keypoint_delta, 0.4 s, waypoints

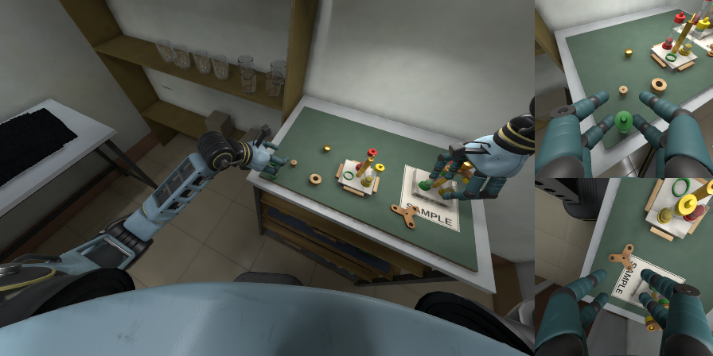R 438 370 218, -1 100 -5, 5 6 100, 43, tips 18 -30 131, 19 30 131, -19 29 131, -19 -30 131. L 29 437 356, 65 63 43, 55 0 -83, 39, tips 19 28 131, 19 -27 131, -19 -18 131, -19 18 131. Base. Camera 552, 0 84 54, 100 0 0

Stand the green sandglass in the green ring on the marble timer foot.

R501500500497498453502502548t500470502i500529502m500530502r500470502 L500499500497501503502501496i500500500m500511497r500490497 B500500500
